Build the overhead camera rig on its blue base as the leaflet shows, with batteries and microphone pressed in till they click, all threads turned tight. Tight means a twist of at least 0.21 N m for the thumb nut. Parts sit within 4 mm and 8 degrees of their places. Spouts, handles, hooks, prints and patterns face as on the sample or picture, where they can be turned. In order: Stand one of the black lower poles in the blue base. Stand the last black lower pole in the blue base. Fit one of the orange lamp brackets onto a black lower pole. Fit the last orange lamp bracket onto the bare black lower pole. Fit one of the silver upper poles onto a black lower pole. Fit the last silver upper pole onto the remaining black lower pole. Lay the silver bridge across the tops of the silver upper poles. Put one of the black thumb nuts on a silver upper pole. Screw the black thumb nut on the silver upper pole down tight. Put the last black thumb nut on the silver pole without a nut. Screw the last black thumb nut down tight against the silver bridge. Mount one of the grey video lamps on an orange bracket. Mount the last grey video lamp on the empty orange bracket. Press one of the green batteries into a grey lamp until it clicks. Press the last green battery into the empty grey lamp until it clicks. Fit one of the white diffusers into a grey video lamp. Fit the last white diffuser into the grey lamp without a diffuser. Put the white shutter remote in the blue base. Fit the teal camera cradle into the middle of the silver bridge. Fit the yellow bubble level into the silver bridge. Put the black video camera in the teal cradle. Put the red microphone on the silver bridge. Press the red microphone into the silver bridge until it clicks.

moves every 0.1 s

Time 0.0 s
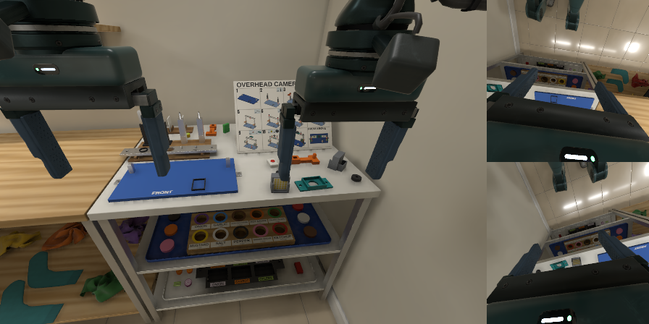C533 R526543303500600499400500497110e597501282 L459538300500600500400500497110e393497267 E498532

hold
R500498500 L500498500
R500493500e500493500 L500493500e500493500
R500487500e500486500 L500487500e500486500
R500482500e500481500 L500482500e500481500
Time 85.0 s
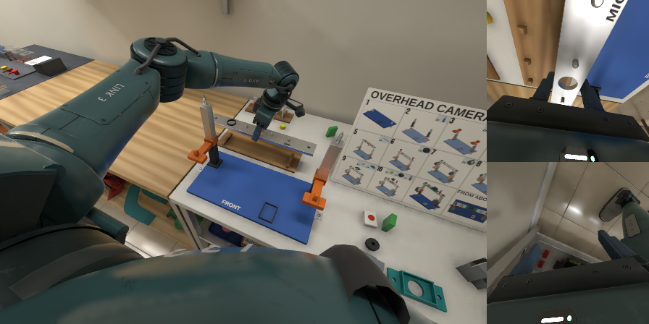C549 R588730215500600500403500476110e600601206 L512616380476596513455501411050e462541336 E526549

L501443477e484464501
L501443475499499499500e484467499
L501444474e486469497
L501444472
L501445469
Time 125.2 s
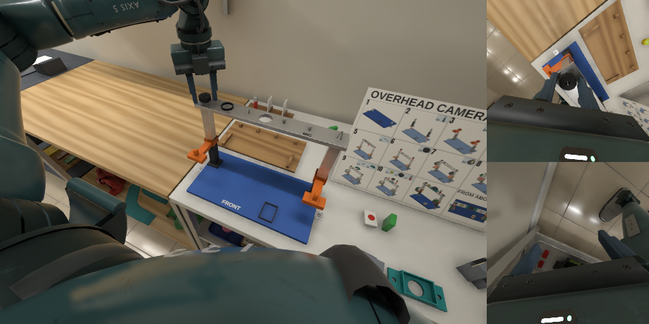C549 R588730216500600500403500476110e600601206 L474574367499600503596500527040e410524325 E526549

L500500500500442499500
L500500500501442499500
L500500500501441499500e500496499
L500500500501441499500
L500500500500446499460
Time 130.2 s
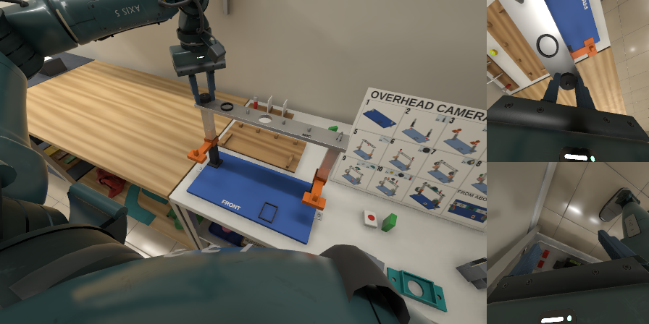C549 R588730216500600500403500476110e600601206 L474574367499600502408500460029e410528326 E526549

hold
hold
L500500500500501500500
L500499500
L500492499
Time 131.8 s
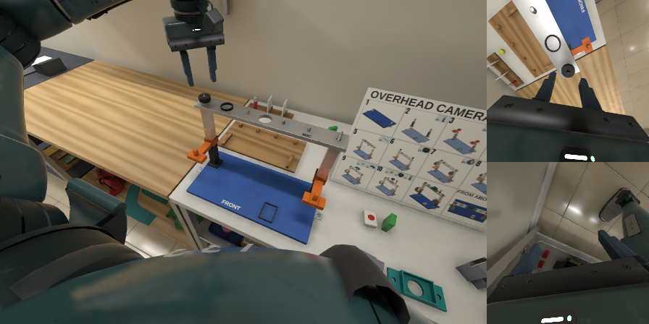C549 R588730216500600500403500476110e600601206 L474562366499600502408500461045e412524326 E526549

B500500475
B501500461
B501500450
B501500440
B501500433
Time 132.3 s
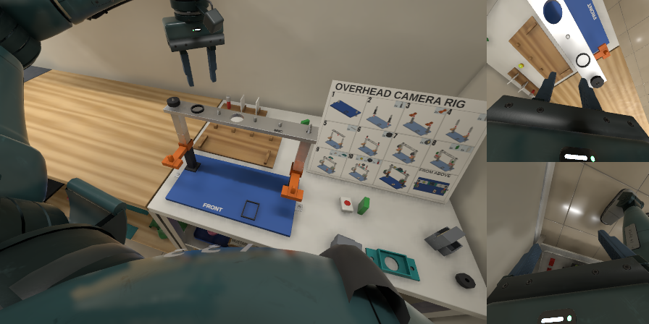C549 R588730215500600500403500476110e599601203 L474562366499600502408500461045e415524328 E526549

L500500500 B501500429
B501500427
B501500427
B501500430
B501500435
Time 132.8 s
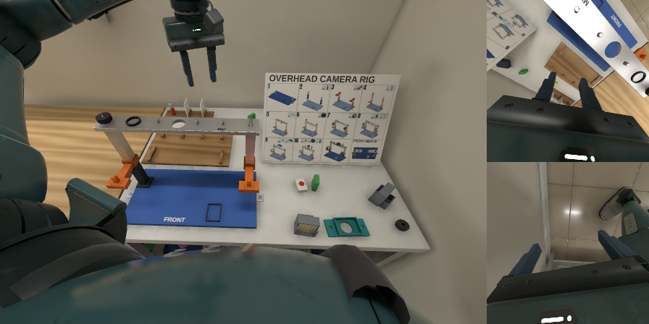C549 R588730216500600500403500476110e600601206 L474562366499600502408500461045e412524326 E526549

B501500443
B501500453
B501500464
B500500477
B500500490
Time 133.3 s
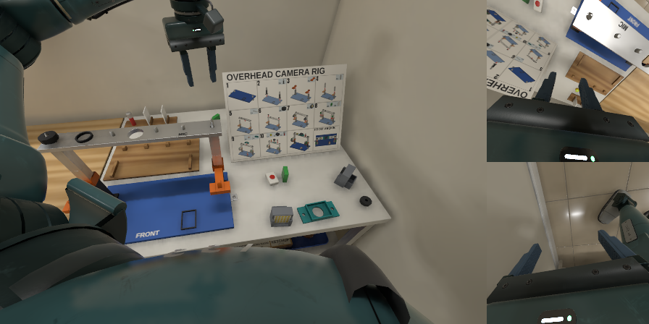C549 R588730216500600500403500476110e599601206 L474562366499600502408500461045e412524326 E526549

hold
hold
hold
hold
L510503496500498499508
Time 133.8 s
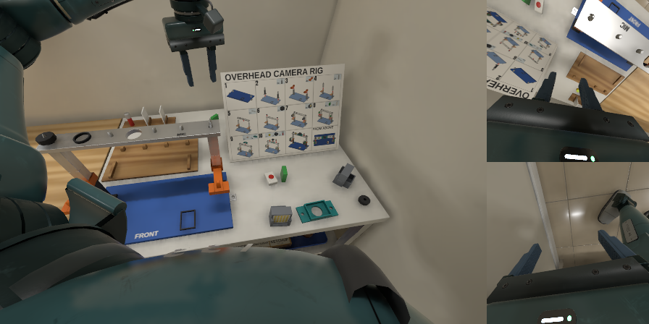C549 R588730216500600500403500476110e600601206 L474562366499600502408500461045e412524326 E526549

L521507492501494498500
L535511488502490497500
L546514484502487496500
L552516482501484495500
L553516481501481494500e529499511
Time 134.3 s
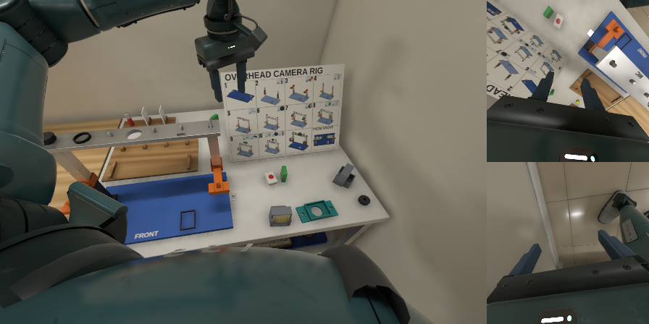C549 R588730216500600500403500476110e600601206 L494568359505600505418507443053e421524331 E526549

L553516481501479493500e528498509
L553516482501479492500
L552518482501478492500
L552520482500477491500
L551523481500476490500
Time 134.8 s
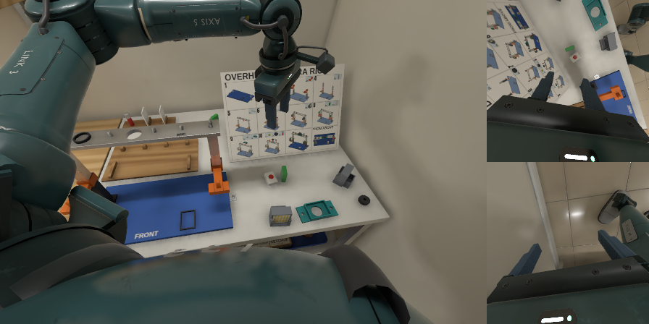C549 R588730216500600500403500476110e600601206 L523578348516598511449517416053e439525335 E526549

L550525482499476490500
L548528482498476490500
L547530483498476489500
L546531483498477489500e534516499
L544533484497477489500e537516496
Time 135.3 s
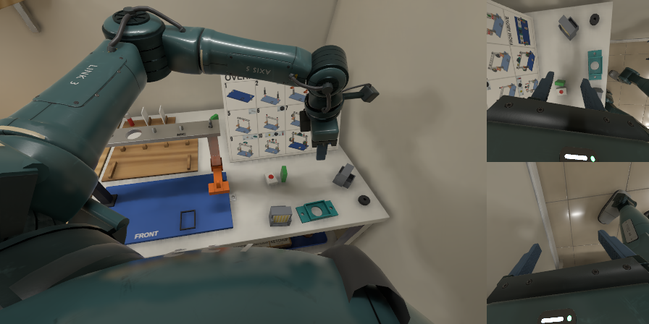C549 R588730216500600500403500476110e599601206 L550594338528595517494519402053e460533336 E526549

L544534484496478489500e537520494
L544534484496480489500e536525493
L544533484496481489500e537528488
L543534484496482490500
L541534486497484491500
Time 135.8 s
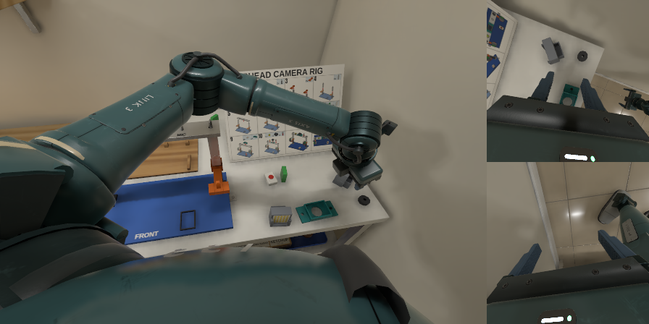C549 R588730216500600500403500476110e599601206 L572611329538590521530510405053e480547330 E526549

L537534489497486492500
L530531496497489494500
L522529503498493496500
L514523507500496498500
L507517507
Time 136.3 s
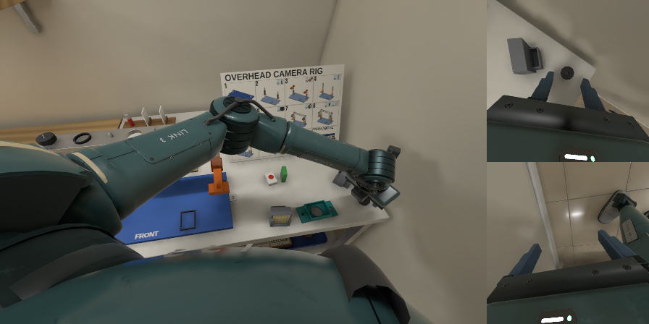C549 R588730216500600500403500476110e599602206 L589628325543587524549500413053e493559320 E526549

L503509504
hold
L500500501
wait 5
L499500501
hold
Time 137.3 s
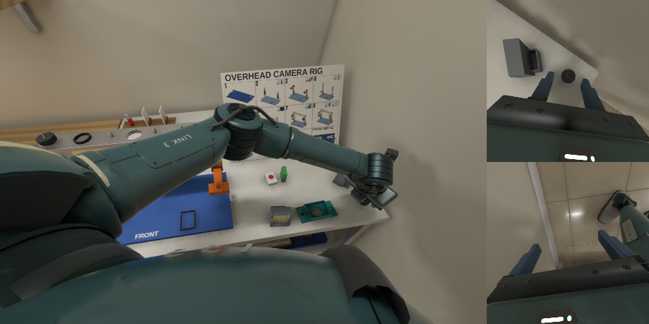C549 R588730216500600500403500476110e599602206 L590631326543587525550501413053e494561319 E526549

hold
hold
L502506500499502499500
L504513500499503499500
L505514501
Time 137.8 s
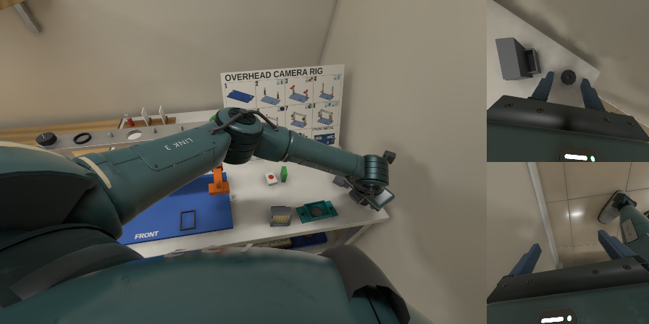C549 R588730215500600500403500476110e599601206 L591634327544587523547499412053e495563318 E526549

L505512502500501500500
L504509502
L503507501
hold
hold
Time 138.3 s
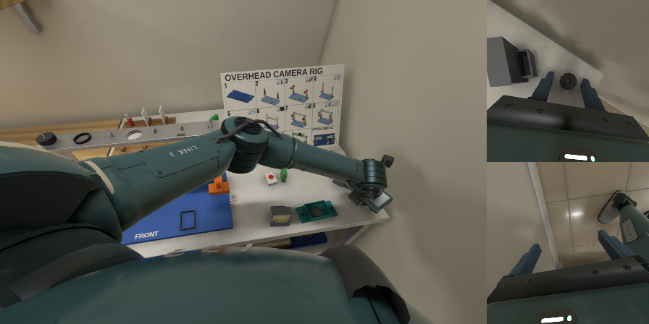C549 R588730216500600500403500476110e599602206 L593638327545586523547499412053e497565315 E526549

hold
L500500501500500500460
L500500501500500500460
L500500500500500500460
L500500499500500500460
L500500500
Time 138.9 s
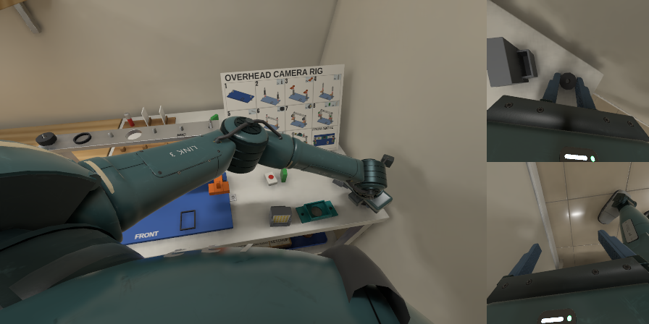C549 R588730216500600500403500476110e599602206 L593638327545586523547499412029e497565315 E526549

hold
hold
hold
L500491500
L500481500
L495472501499497500500
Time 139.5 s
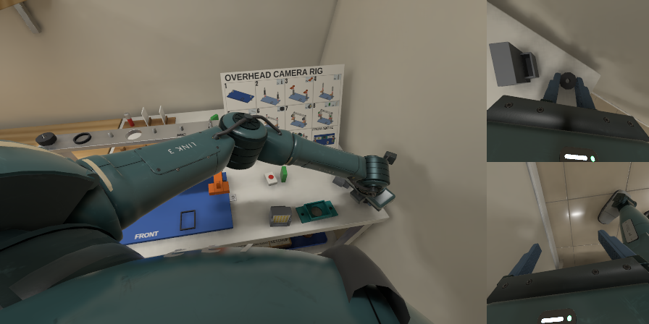C549 R588730216500600500403500476110e599602206 L593634328545586523547499412029e496563317 E526549

L488468502499494501500
L475465503499490502500
L462465504498487502500
L454465505497485502500e468475524
L452466505497484503500e468475520
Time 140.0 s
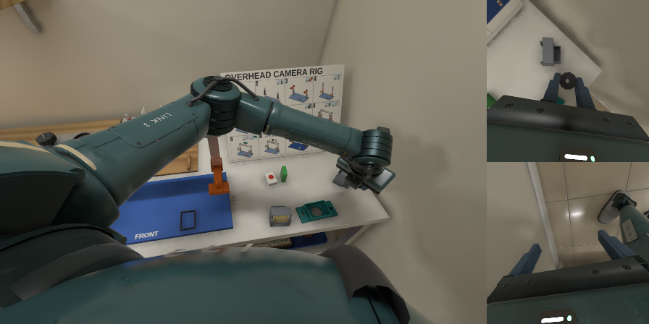C549 R588730216500600500403500476110e599601206 L577615330538588529564498423029e484551328 E526549

L451466505498482503500e467476517
L450466505498481503500e470478513
L450466505498480503500e469479512
L450466506499479502500e470478508
L449468506500479502500
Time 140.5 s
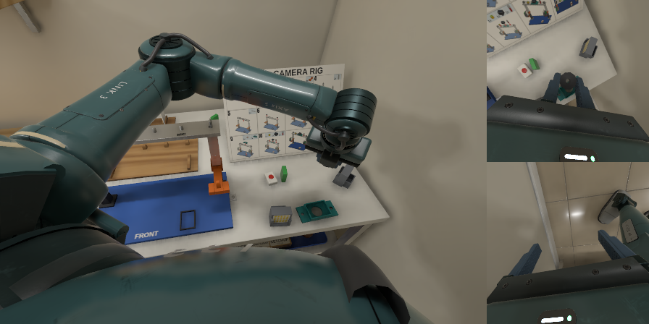C549 R588730216500600500403500476110e600601206 L550596333522590537587499450029e466539335 E526549

L449468506501479502500
L449469505501479501500
L448470505501479501500
L447471506502480501500
L447471506503481501500
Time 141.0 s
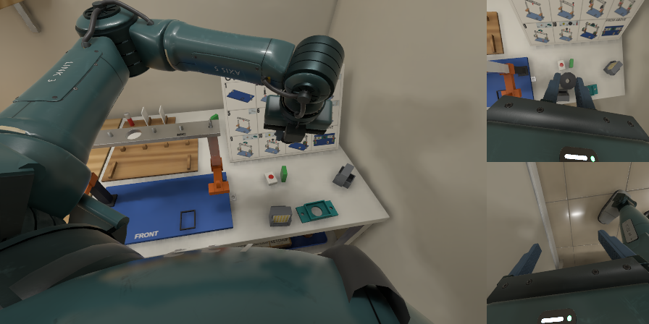C549 R588730216500600500403500476110e600601206 L522579336506589545599500487029e447530337 E526549

L448470505503483500500e461475492
L449471505502484500500e460469487
L453474504502487500500e461472484
L460479503502490500500e465484486
L474490502501494501500e478495492
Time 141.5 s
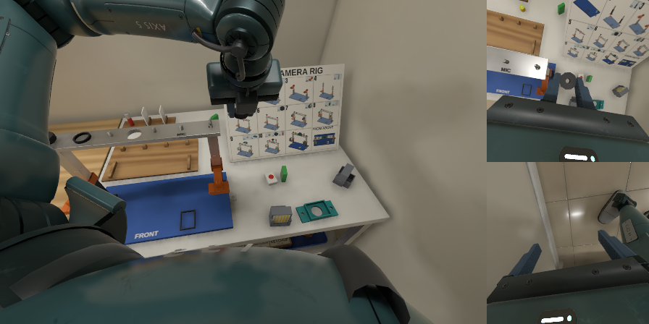C549 R588730216500600500403500476110e600601206 L496564339494587549599499513029e426517330 E526549

L487501502500497501500e490499496
L495504502e496501499
L499502501500499500500
L499501500
hold
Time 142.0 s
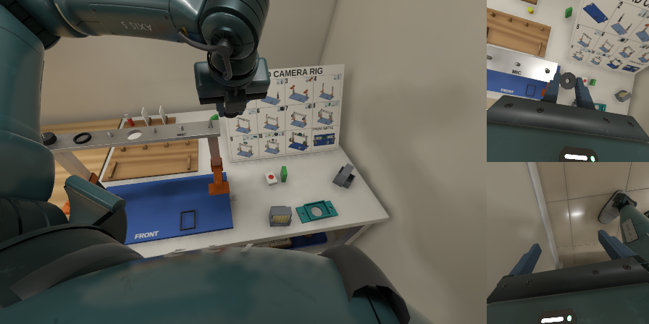C549 R588730216500600500403500476110e599601206 L492565339492587549599500516029e423518329 E526549

hold
hold
hold
L492501501
L484501502
L479501502
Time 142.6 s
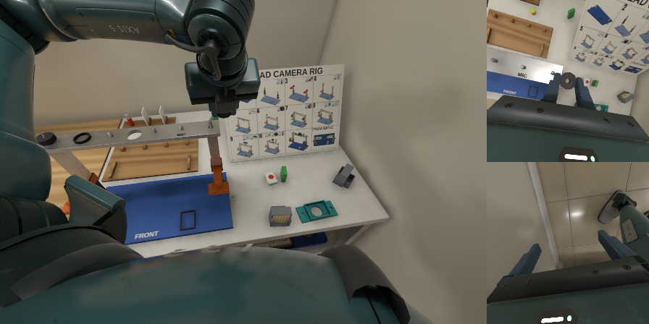C549 R588730216500600500403500476110e599601206 L488565340492587549599500516029e419519328 E526549

L478502502
L483503502
L488505502
L493507501
L497507500
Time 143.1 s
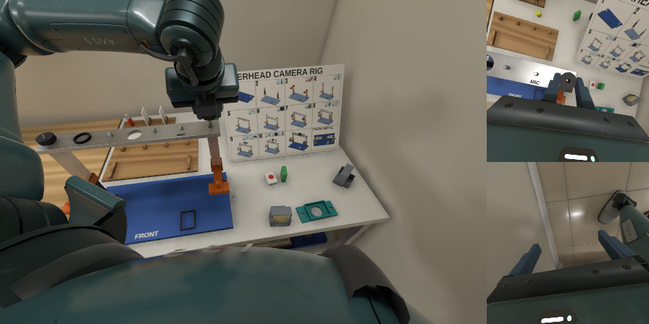C549 R588730216500600500403500476110e599601206 L480568341492587549599500516029e410523325 E526549

L499507500
L500507501
L500508500500500499500
L500510500
L500509500
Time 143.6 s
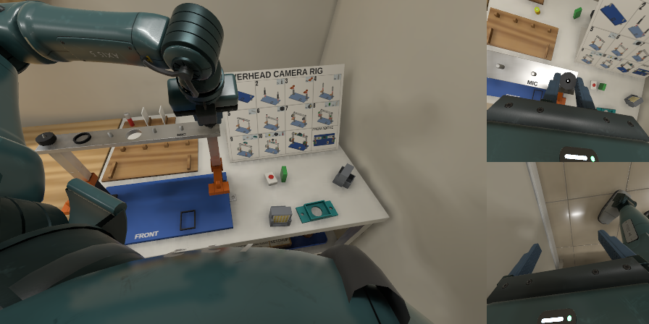C549 R588730216500600500403500476110e599601206 L480572341493587549599499516029e409525325 E526549

L500506500
hold
hold
L500500501
hold
hold
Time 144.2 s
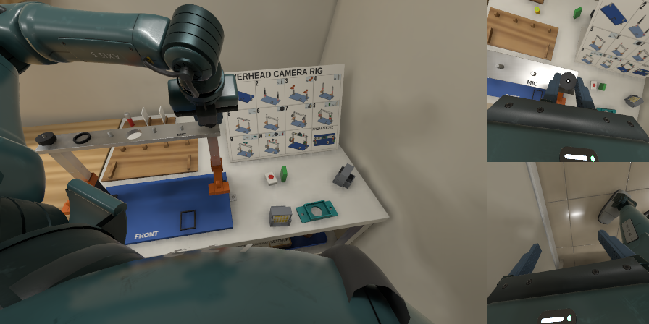C549 R588730216500600500403500476110e599601206 L480572341492587549599499516029e409525325 E526549

hold
L500500500501500500511
hold
L500501500500500500500
hold
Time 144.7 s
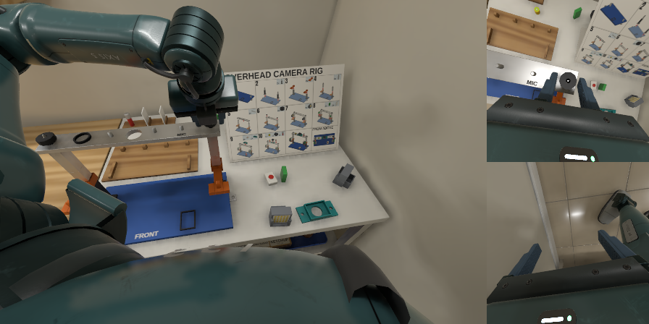C549 R588730216500600500403500476110e599601206 L480572341493587550599499516040e409525325 E526549

L500500500
L500501500497500500500
L500504499494500499500
L500505499489500498500
L500503499484500497500
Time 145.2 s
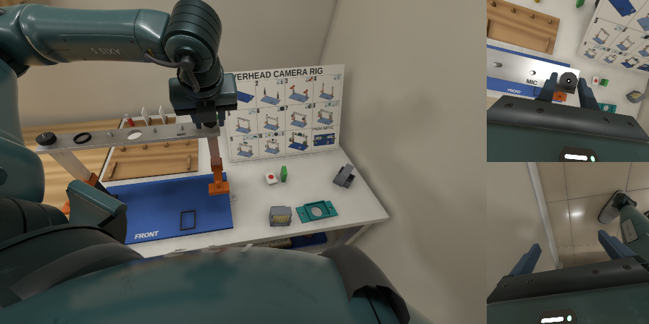C549 R588730216500600500403500476110e599601206 L480574341494592538599500516040e408526324 E526549

L500501499481500497500
L500501498479500496500
L501501498481501496500
L500501499485500497500
L500500499489500498500
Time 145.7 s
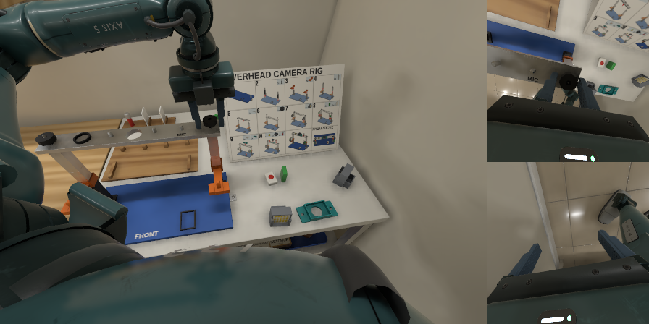C549 R588730216500600500403500476110e599601206 L480574340500600506599499517040e406529324 E526549

L500500500492500499460
L500500500
L500500500499500500500
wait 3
L500501500
hold
hold
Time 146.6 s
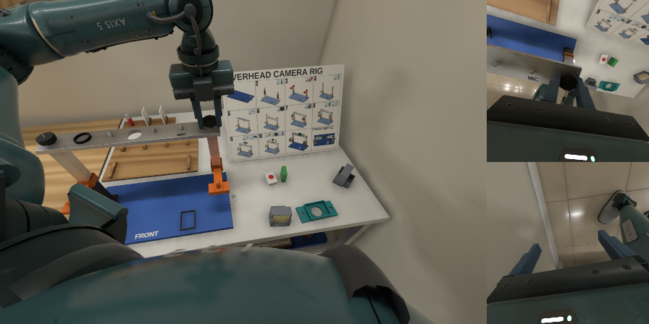C549 R588730216500600500403500476110e599601206 L480574340500600500599499517029e407529324 E526549

L500501500500523500500
L500501500500545500500e500500500
L500501500500553500500
L500501500500554500500
L501501500500554500500
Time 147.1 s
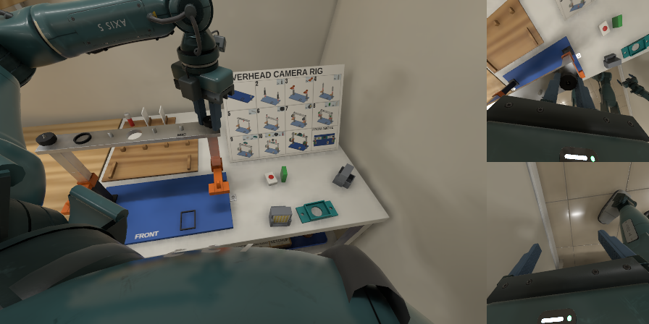C549 R588730216500600500403500476110e599602206 L480574340500600500584500446029e407530324 E526549

L501501500500554500500
L501501500500554499500e498500499
L501501499500554499500
L501501499500554499500
L501501499499554499500
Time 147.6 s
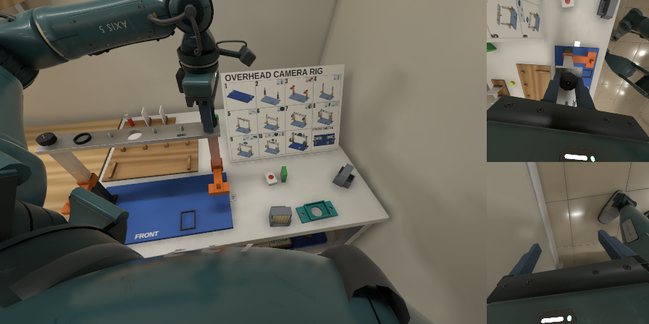C549 R588730216500600500403500476110e599602206 L480575340500600501488501401029e407531324 E526549

L501501499499554499500
L501501499499554499500
L501501499499554499500e498500499
L501501499499554500500
L501501499499554500500
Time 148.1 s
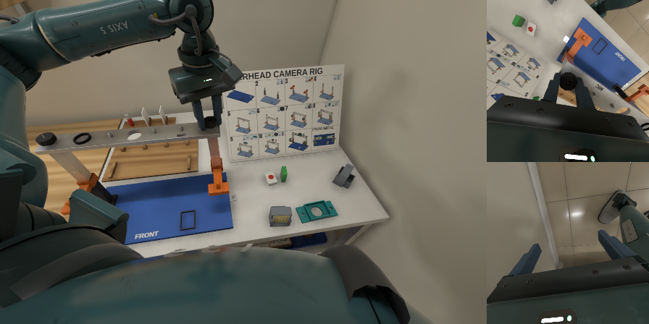C549 R588730216500600500403500476110e599602206 L480575340500600501409500459029e407532325 E526549

L500501499499553499500
L500501499499553500500
L500501499499554500500e500501500
L500501499499554500500
L500501499499554500500
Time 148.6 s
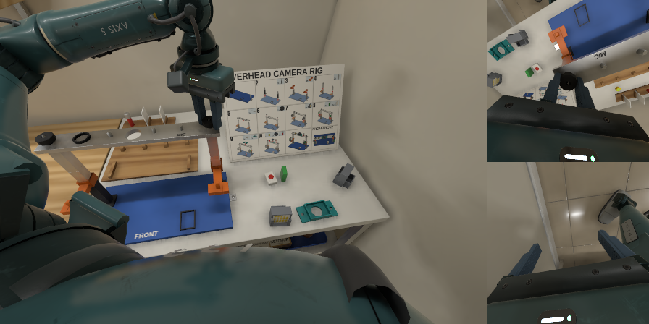C549 R588730216500600500403500476110e599601206 L480574340500600501417500555029e407533325 E526549

L499501499499554500500
L499501499499550500511e500501500
L499501499499531500500
L500501500499511500500
hold
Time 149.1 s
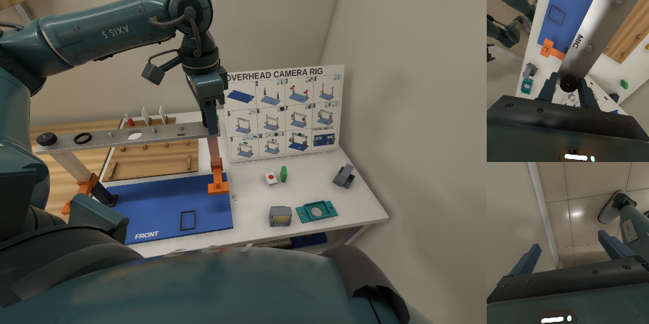C549 R588731216500600500403500476110e599602206 L480575340501600500461500592040e407534325 E526549

L500499500500500500500
L500499500
hold
hold
L500499501500475500500
L500497502500450500500
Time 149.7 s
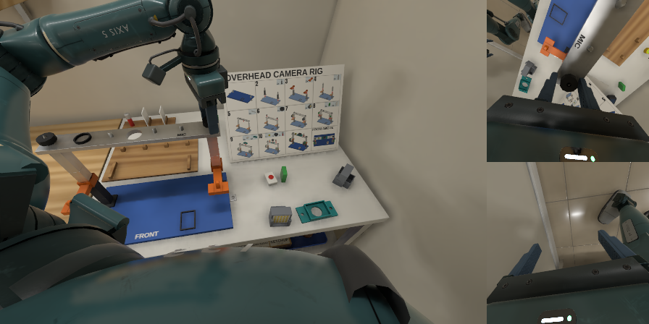C549 R588731216500600500403500476110e599602206 L480575340501600500457500590040e407534325 E526549

L500497501500442500500e499495499
L500499500500442500500
L500500500500442500500
L500500500499442500500
L500500500499441500500
